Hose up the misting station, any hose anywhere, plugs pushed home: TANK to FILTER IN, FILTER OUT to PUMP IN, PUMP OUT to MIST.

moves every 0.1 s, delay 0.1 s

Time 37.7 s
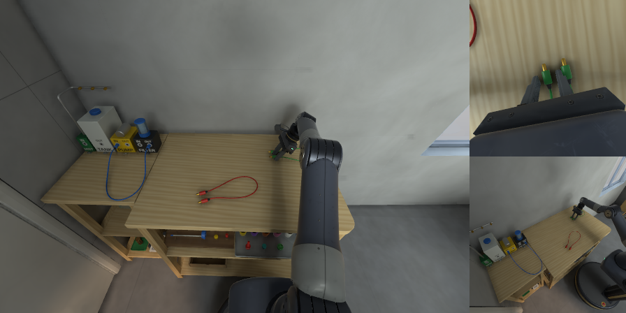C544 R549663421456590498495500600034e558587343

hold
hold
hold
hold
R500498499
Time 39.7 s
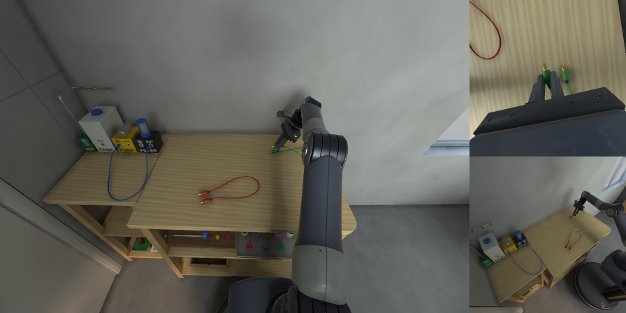C544 R549646421456590498495500600014e558581340

B499537500
B500544500
B499551500
B499556500
B499561500
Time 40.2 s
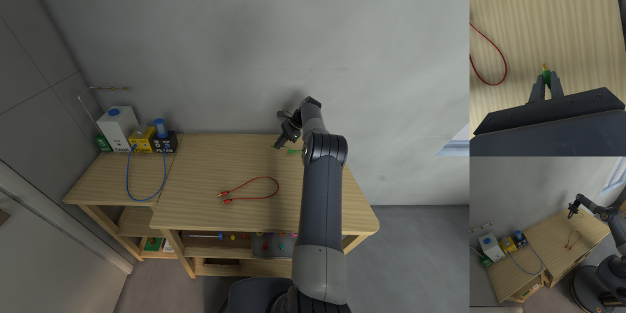C544 R549646421456590498495500600014e560581340

B499565500
B498568501
B498570501
B498571500
B499570500
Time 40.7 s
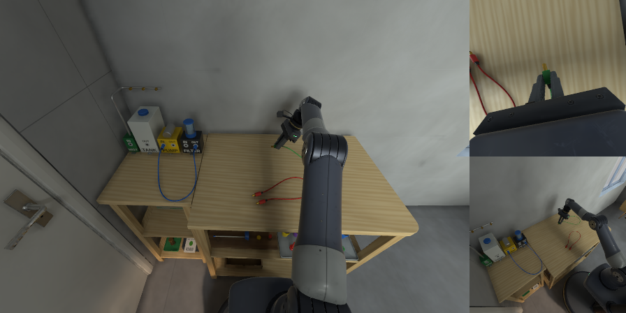C544 R549646421456590498495500600014e561581340

B499568500
B499567500
B499564500
B499559500
B499553500
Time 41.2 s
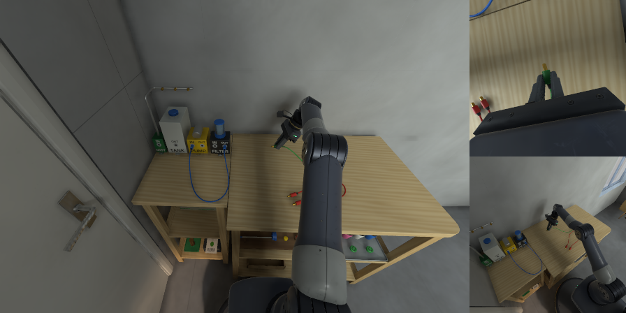C544 R549646421456590498495500600014e561581340

B499547500
B499540500
B499533500
B499525500
B500516500
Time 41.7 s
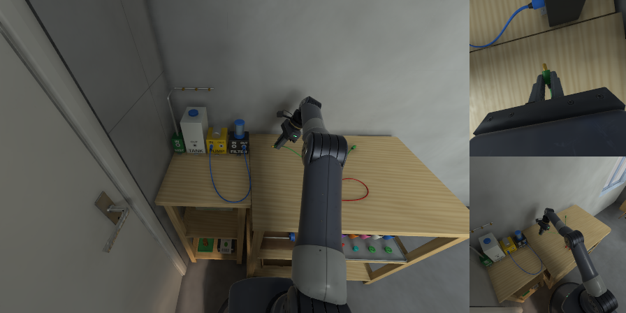C544 R549646421456590498495500600014e559581340

B500508500
hold
hold
hold
hold
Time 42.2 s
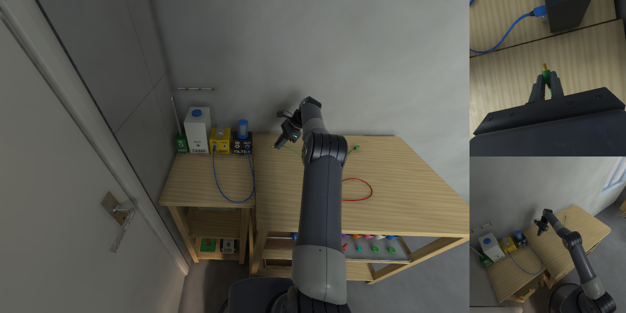C544 R549646421456590498495500600014e557581340

R490496491500505500500
R479493481499511500500
R470491471499515500500
R466492466499517500500
R461493468498520500500
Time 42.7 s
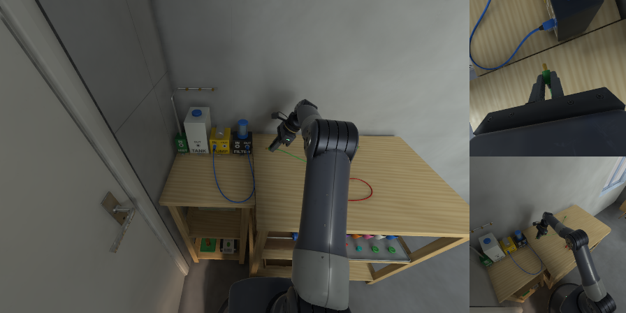C544 R539643412456590505513501599014e553566332

R457496473498523500500
R453498482498525501500
R451498490498526501500
R449498498498527501500
R450498504499527501500
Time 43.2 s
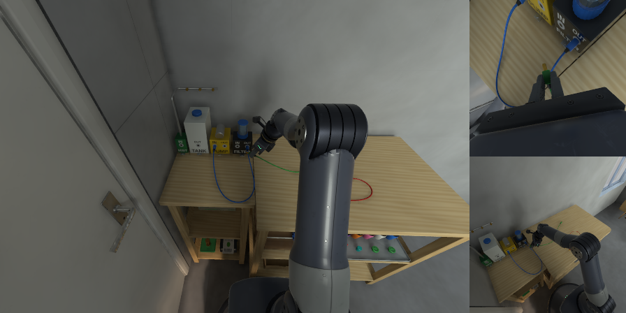C544 R515642402462590521555504584014e540548317

R450499509499528502500
R451499511499528502500
R452499513499528502500
R452499513499527502500
R456499513499525502500
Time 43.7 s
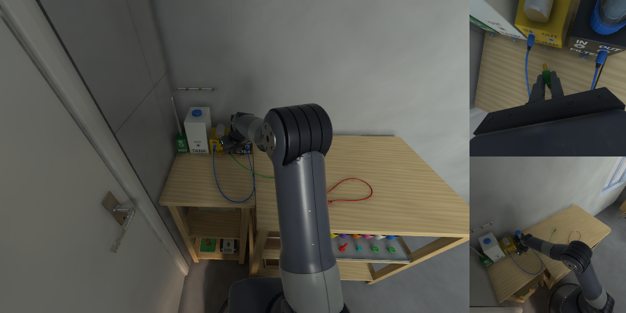C544 R487641408474589537589507545014e525548315

R461499512500524501500
R466500509500521501500
R470501507500518502500
R476502505500514502500
R482502502500511501500
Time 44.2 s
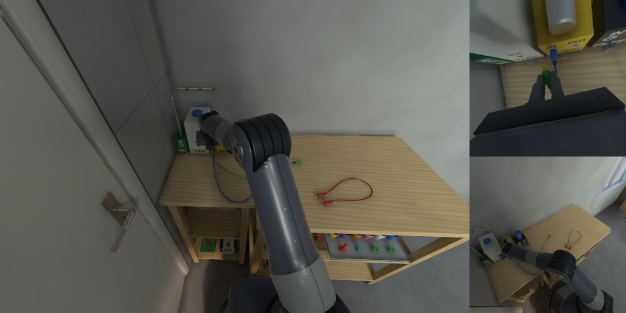C544 R467642414488589543599510508014e511555318

R488500499501508501500
R493499499501505501500
R497500499500502500500
hold
hold
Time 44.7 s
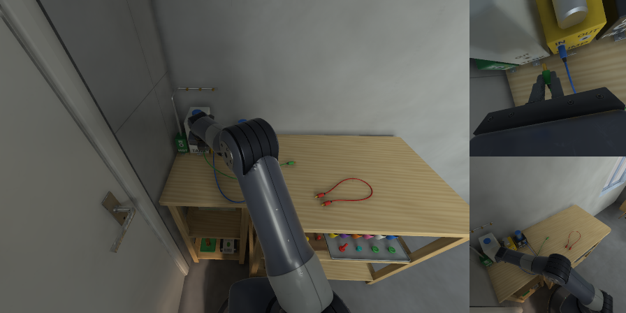C544 R462643414492589545599510498014e506558319

R501498499
hold
hold
hold
hold
